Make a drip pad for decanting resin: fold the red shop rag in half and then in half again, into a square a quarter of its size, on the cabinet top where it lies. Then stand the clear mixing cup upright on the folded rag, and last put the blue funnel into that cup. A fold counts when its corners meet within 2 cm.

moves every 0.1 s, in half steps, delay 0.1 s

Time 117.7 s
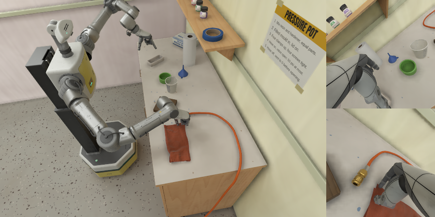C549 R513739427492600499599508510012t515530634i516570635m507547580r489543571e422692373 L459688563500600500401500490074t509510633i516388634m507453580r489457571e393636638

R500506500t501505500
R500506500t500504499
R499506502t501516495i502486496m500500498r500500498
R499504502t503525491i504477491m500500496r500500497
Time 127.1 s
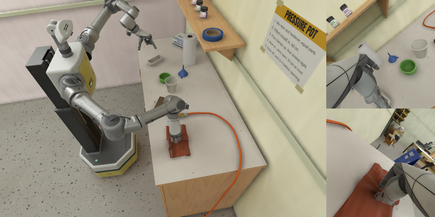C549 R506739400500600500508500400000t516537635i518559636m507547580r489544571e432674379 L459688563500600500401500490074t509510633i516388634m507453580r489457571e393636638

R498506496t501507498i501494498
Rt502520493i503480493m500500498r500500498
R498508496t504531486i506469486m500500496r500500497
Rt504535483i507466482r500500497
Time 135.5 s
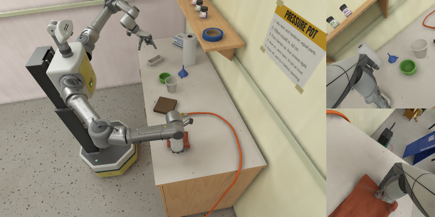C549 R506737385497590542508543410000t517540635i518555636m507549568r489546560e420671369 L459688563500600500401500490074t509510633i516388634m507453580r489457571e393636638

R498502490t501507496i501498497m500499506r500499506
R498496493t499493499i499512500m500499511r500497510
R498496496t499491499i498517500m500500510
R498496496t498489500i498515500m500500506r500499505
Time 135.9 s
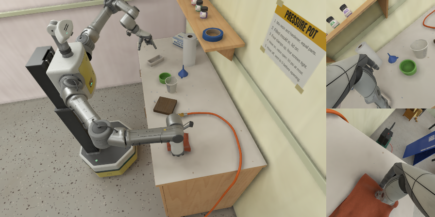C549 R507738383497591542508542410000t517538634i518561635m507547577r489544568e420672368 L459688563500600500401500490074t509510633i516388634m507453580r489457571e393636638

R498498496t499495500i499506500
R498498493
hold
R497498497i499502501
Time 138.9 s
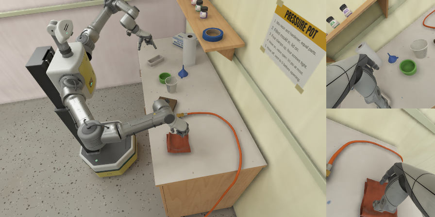C549 R508726403489599509595513473032t513518634i516584635m507547580r489544571e413666363 L459688563500600500401500490074t509510633i516388634m507453580r489457571e393636638

R498498533494462492500
R498500530494464492500
R498508524495470493500
R497518519497476495500
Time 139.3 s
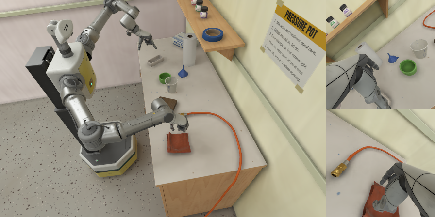C549 R508726409493600501600507499032t513518634i516584635m507547580r489544571e413667363 L459688563500600500401500490074t509510633i516388634m507453580r489457571e393636638

R497528513498486496500
R496530505
R497520500
hold
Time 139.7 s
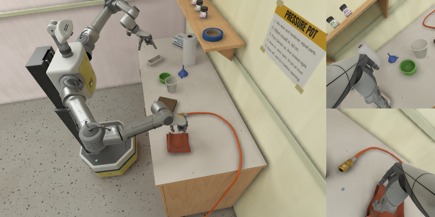C549 R508732411495600499600505507032t513518634i516584635m507547580r489544571e413670363 L459688563500600500401500490074t509510633i516388634m507453580r489457571e393636638

hold
hold
R499506502t500499500
R497516503500498500500
R496520502
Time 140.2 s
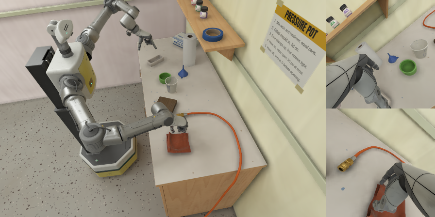C549 R508734411495600499600505507032t513517634i516584635m507547580r489544571e413670363 L459688563500600500401500490074t509510633i516388634m507453580r489457571e393636638

R497520500501500498500
R497518500500500497500
R496516502500498497500
R496508502
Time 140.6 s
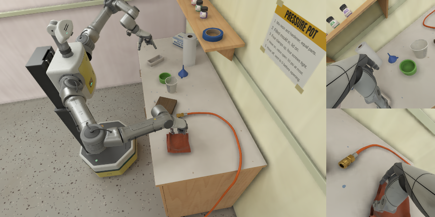C549 R508738411496600500600504508033t513517634i516584635m507547580r489544571e413672363 L459688563500600500401500490074t509510633i516388634m507453580r489457571e393636638

Rt500498500i500502500
R497498500t499494500i500506500
R494498500t499493500i500507500
R493498502
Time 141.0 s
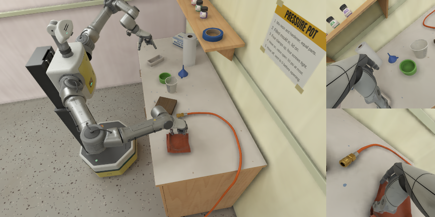C549 R508739411496600500600504509037t513514634i516588635m507547580r489544571e412673363 L459688563500600500401500490074t509510633i516388634m507453580r489457571e393636638

R493498502t499496500
R493498499
R493498499
hold
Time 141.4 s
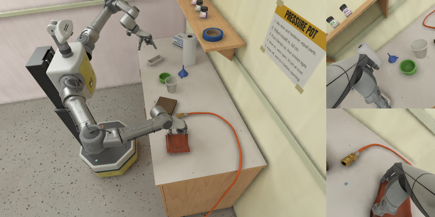C549 R507739411496600500600504509044t512509634i516591635m507547580r489544571e412672362 L459688563500600500401500490074t509510633i516388634m507453580r489457571e393636638

hold
hold
R499492502i500501500
R499488502
R497484500
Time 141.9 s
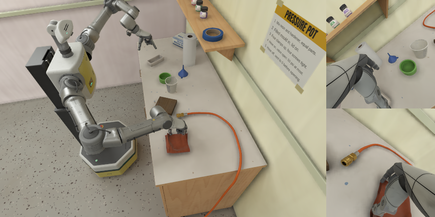C549 R507739411496600500600504509045t512509634i516592635m507547580r489544571e411672362 L459688563500600500401500490074t509510633i516388634m507453580r489457571e393636638

R496484502i500498500
R496484502t501504500i500494500
R497486503500502500500t501507500
R497486503t501503500i500495500
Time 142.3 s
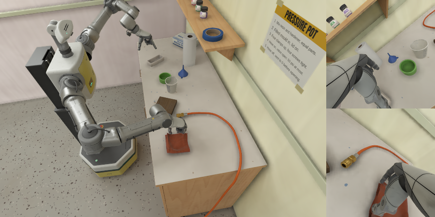C549 R507736411496600500600504509041t512510634i516588635m507547580r489544571e411671362 L459688563500600500401500490074t509510633i516388634m507453580r489457571e393636638

R497488503t501503500
R497492503t500502500
hold
Rt500502500
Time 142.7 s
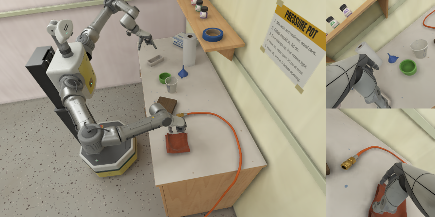C549 R506734412496600500600504508035t513515634i516585635m507547580r489544571e411670362 L459688563500600500401500490074t509510633i516388634m507453580r489457571e393636638

Rt500503500i500495500
Rt500499500i500499500
R497508500t500499500
R496518499t500501500i500503500
R496524499
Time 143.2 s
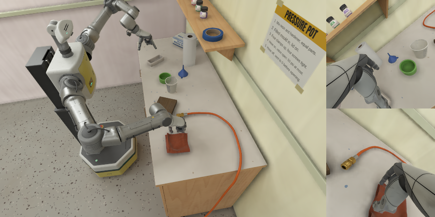C549 R506735412496600500600504508034t513515634i516583635m507547580r489544571e411670362 L459688563500600500401500490074t509510633i516388634m507453580r489457571e393636638

R496522499i500501500
R494514500
hold
hold
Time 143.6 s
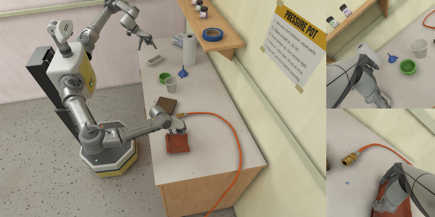C549 R506739411496600500600504508033t513517634i516585635m507547580r489544571e411672362 L459688563500600500401500490074t509510633i516388634m507453580r489457571e393636638

Rt499497500i500502500
Rt499493500i500506500
Rt498490500i500509500
Rt498490500i500509500
Ri500508500
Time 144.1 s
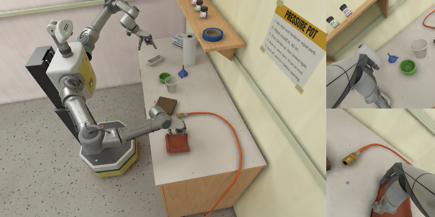C549 R506739411496600500600504508039t512512634i516588635m507547580r489544571e411672362 L459688563500600500401500490074t509510633i516388634m507453580r489457571e393636638

Ri500506500
hold
R497500500t500503500i501496500
Rt500512500i501486500m500500497r500500498
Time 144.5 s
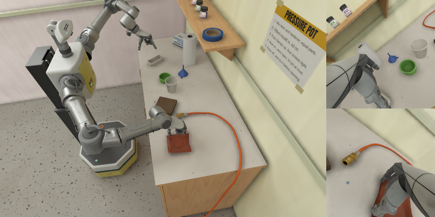C549 R506739411496600500600504508049t511506634i516595635m507547580r489544571e411672362 L459688563500600500401500490074t509510633i516388634m507453580r489457571e393636638

R496500499t501522498i502477498r500500497
Rt501523497i502476497m500500496r500500497
Rt501515498m500500497r500500497
Rt500506500i500494500m500500497r500500497
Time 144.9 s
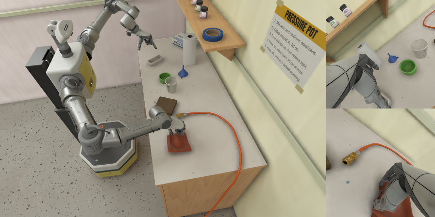C549 R506740411496600500600504508019t514525633i518573634m507547577r489544568e411672362 L459688563500600500401500490074t509510633i516388634m507453580r489457571e393636638

Rt499500501i499500501m500500497r500500497
Rt499499501m500500497r500500497
Ri499501501m500500497r500501497
Rt499497500i499503501r500501499
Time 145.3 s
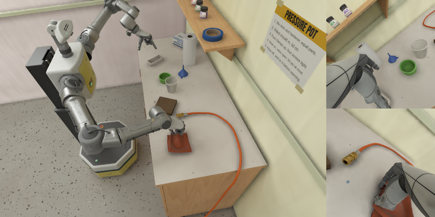C549 R505740411496600500600504508012t515530633i518568634m507547573r489544565e411672362 L459688563500600500401500490074t509510633i516388634m507453580r489457571e393636638

Rt498489501i499512502m500500502r500500503
Rt496480501i499523502m500498505r500499506
Rt496478501i499526501m500500508r500499506
Ri500523499r500500505
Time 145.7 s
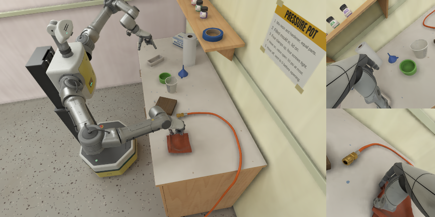C549 R505739411496600500600504508027t513519634i516578636m507547574r489544566e411672362 L459688563500600500401500490074t509510633i516388634m507453580r489457571e393636638

R499502502t499493499i500516498m500501504
Ri501510498
hold
Ri500502500
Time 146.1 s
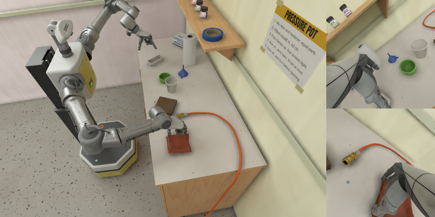C549 R506740411496600500600504508053t511505634i516602634m507547580r489544571e411672362 L459688563500600500401500490074t509510633i516388634m507453580r489457571e393636638

Ri500499500
Ri500497501
R497496500i500495501
Ri500495501
Ri500495501
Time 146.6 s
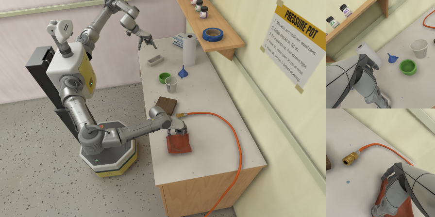C549 R505740411496600500600504508054t511505634i517602635m507547580r489544571e411672362 L459688563500600500401500490074t509510633i516388634m507453580r489457571e393636638

hold
Ri499497500
hold
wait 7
R495482503i501500501
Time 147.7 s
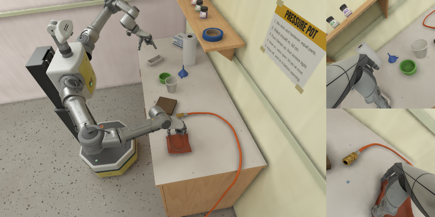C549 R505739411496600500600504508051t511505634i516597635m507547580r489544571e411672362 L459688563500600500401500490074t509510633i516388634m507453580r489457571e393636638

R493468505
R492460506
R493464505i500500499
R495476503
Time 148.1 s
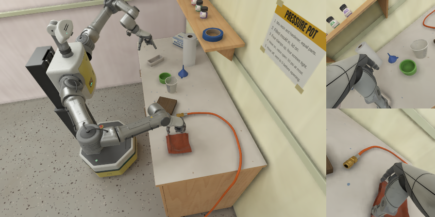C549 R504733412496600500600504508051t511505634i517597636m507547580r489544571e410669361 L459688563500600500401500490074t509510633i516388634m507453580r489457571e393636638

hold
hold
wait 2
R504498501t501503500i500496500
R511500499499498502500t501506500i500493500
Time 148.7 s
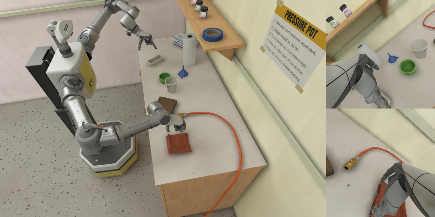C549 R504732412496600500600504508051t511505634i516597635m507547580r489544571e410669361 L459688563500600500401500490074t509510633i516388634m507453580r489457571e393636638

R514500499500498503500t502509500i500490500
R513500498500500503500t502510500i500489500
R513500498500500503500t502511500i500489500
R513500498499498504500t502510500i500489500
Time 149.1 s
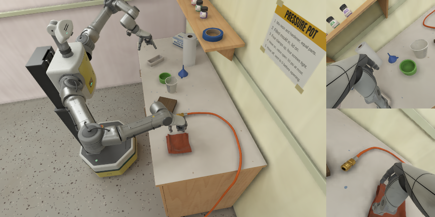C549 R507732412494600500599506509037t513513634i516587635m507547580r489544571e412670362 L459688563500600500401500490074t509510633i516388634m507453580r489457571e393636638

R513500498t501508500i500489500
R514500499499500502500t501507500i500489500
R514500499500500503500t501506501i500489501
R514498499500498503500t501508500i500496500
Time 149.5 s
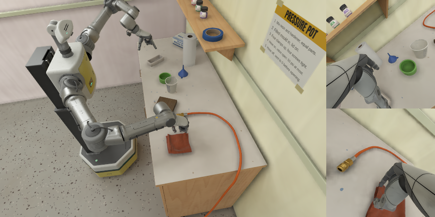C549 R510733411492600499599508509020t514524634i517573635m507547580r489544571e415671364 L459688563500600500401500490074t509510633i516388634m507453580r489457571e393636638

R514498499500498503500t501509501i500496500
R513500498497500503500t500502499i501494498
R513502498497500503500t500510497i502484496m500500497r500500498
R513500498t500501500i500499500m499500500r500499500
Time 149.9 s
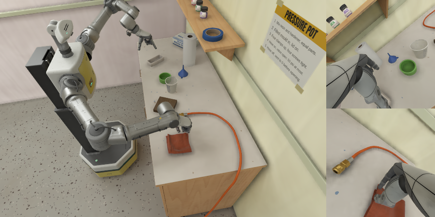C549 R514733410489599499599511510007t516533634i517565635m507547580r489544571e418673367 L459688563500600500401500490074t509510633i516388634m507453580r489457571e393636638

R514500499500498503500t500501501
R514500499t500499501m500500501r500500501
R511502499500500503500t500506498i501495498m500500499r500501499
R508502499t501516495i502485495m500500496r500500497
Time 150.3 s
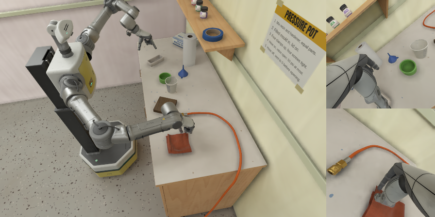C549 R517734410487599499598513511004t516535634i517563635m506547580r489543571e421674369 L459688563500600500401500490074t509510633i516388634m507453580r489457571e393636638

R506506500499500502500t500501500i500501500m500499500r500500501
R503508500t500503500i500500501m500500499r500500499
R500510500t499494502i499509502m500500502r500500502
R499508502i499506502
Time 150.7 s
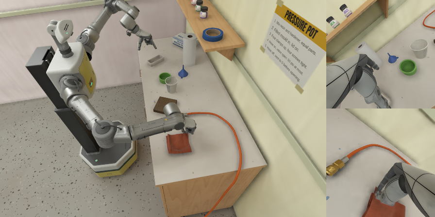C549 R519735409485599498598515511000t517541633i518559634m507547579r489543570e423675370 L459688563500600500401500490074t509510633i516388634m507453580r489457571e393636638

R499504502
hold
hold
hold
R494502500501500498500
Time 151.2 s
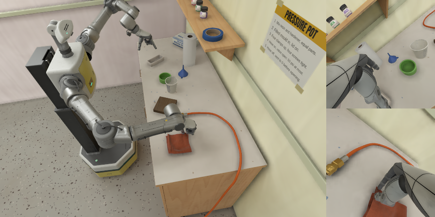C549 R519737409485599498598515511003t516536634i517564636m506547580r489543571e423676371 L459688563500600500401500490074t509510633i516388634m507453580r489457571e393636638

R493506499501500496500
R494508500
R496506502
R496504502
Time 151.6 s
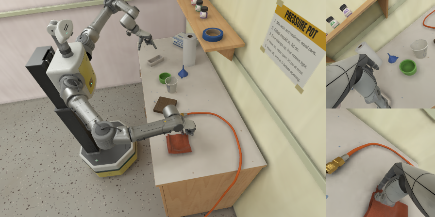C549 R518739409487599499599513511003t516536634i517564636m506547580r489543571e422676370 L459688563500600500401500490074t509510633i516388634m507453580r489457571e393636638

hold
R497500500
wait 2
R494500500
R490500499
R487500500
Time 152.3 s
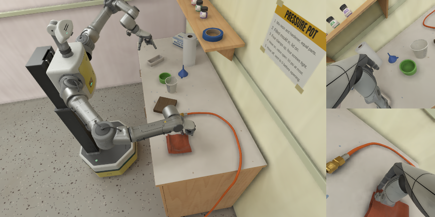C549 R518739409487599499599513511003t516536634i517564636m506547580r489543571e421677370 L459688563500600500401500490074t509510633i516388634m507453580r489457571e393636638

R488498498i499501499
R488498498
R490498499i499502500
R490498502i500501500
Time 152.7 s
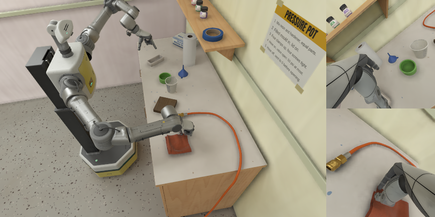C549 R516739409487599499599513511003t516536634i517564635m507547580r489543571e420676368 L459688563500600500401500490074t509510633i516388634m507453580r489457571e393636638

R492498501t500505499i500496499m500500499r500500499
Rt500509498i501492498m500500496r500500497
Rt501511497i502491497
Rt500507498i501494498m500500497r500500497
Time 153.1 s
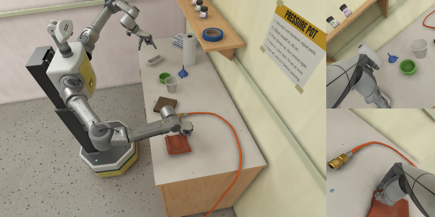C549 R515739409487599499599513511000t517540633i517561634m507547579r489543570e419676368 L459688563500600500401500490074t509510633i516388634m507453580r489457571e393636638

Rt499503499i500497499m500500497r500500497
Rt500501500i500499500m500500497r500500497
R496498502t499500500i500500501
R493498502t499498500i500502500m500499500r499500500
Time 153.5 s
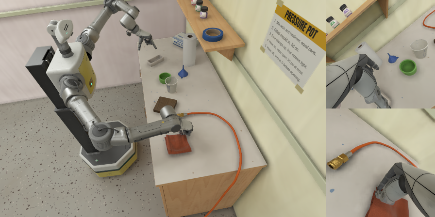C549 R515739409487599499599513511000t517543633i518559634m507547574r490543566e419676368 L459688563500600500401500490074t509510633i516388634m507453580r489457571e393636638

R490498499t499494501i499505501m500499503r500500504
R488496498t499492501i499508501m500499504r500500506
R488496498m500499504
R489498501i499505501m500500502
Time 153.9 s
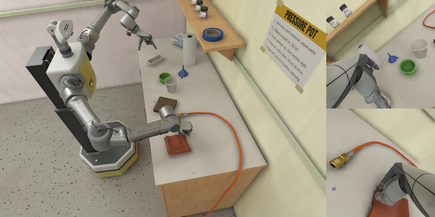C549 R513739409487599499599513511001t516537634i517563635m507546577r489543569e418675367 L459688563500600500401500490074t509510633i516388634m507453580r489457571e393636638

R492498501m500501502
R494498500
hold
R496496502m500500501
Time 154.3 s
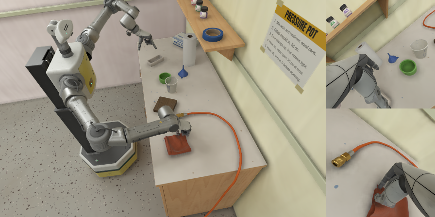C549 R512739409487599499599513511007t516534634i517568636m507547580r489543571e417675366 L459688563500600500401500490074t509510633i516388634m507453580r489457571e393636638

R496492502
R493482502
R490470505
R483460511i500499500
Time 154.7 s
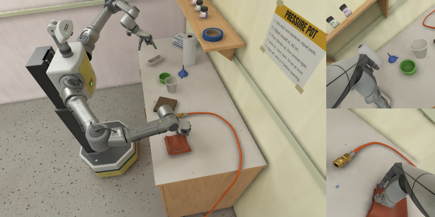C549 R511737409487599499599513511007t516534634i517568636m507547580r489543571e417674366 L459688563500600500401500490074t509510633i516388634m507453580r489457571e393636638

R476454519
R476458522
R479466519
R488482511
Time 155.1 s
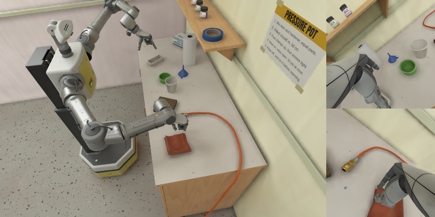C549 R507728413488599499599513511007t516534634i517568636m507547580r489543571e414669364 L459688563500600500401500490074t509510633i516388634m507453580r489457571e393636638

hold
R497498500
hold
R499498502t500501500i500498500
R503502500500504497500t501504500i501494500e505494504
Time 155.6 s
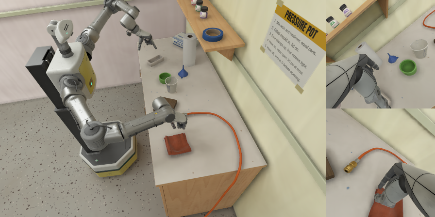C549 R506727413487599499599513511007t516534634i517568636m507547580r489543571e414669364 L459688563500600500401500490074t509510633i516388634m507453580r489457571e393636638

R507506498500510494500e503498503
R510510495501514490500i500495500
R512514495499518489500t501503501
R512516495499520489500
